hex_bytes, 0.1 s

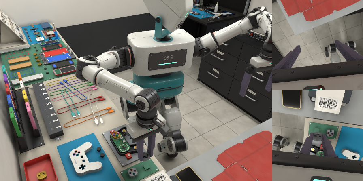R 36 688 560, 0 100 -1, -87 0 -49, 31. L 540 591 842, 0 100 0, -96 0 -29, 128. Base. Camera 766, 0 57 82, 100 0 0

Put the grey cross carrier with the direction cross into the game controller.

76F82B7EA800800800C8E800800800800800800000800800800
